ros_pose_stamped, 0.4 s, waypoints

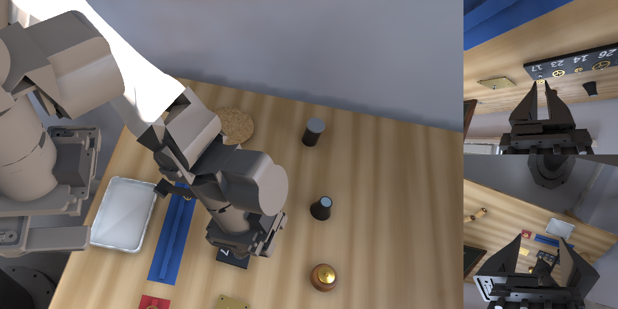R 324 -65 223, 3 1 -100, -6 100 1, 75. L 585 -27 32, 50 -25 -83, 46 89 1, 16. Camera 510 -250 633, 9 55 -83, 100 -3 9
right_pose: {position: {x: 0.3241, y: -0.0653, z: 0.2232}, orientation: {x: -0.028, y: 0.999, z: 0.006, w: 0.014}}
right_gripper: {position: 0.0750}
left_pose: {position: {x: 0.5852, y: -0.0268, z: 0.0321}, orientation: {x: 0.226, y: 0.929, z: -0.066, w: 0.285}}
left_gripper: {position: 0.0160}

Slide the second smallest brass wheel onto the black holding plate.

left_pose: {position: {x: 0.5848, y: -0.0264, z: 0.0307}, orientation: {x: 0.226, y: 0.930, z: -0.066, w: 0.283}}
left_gripper: {position: 0.0140}
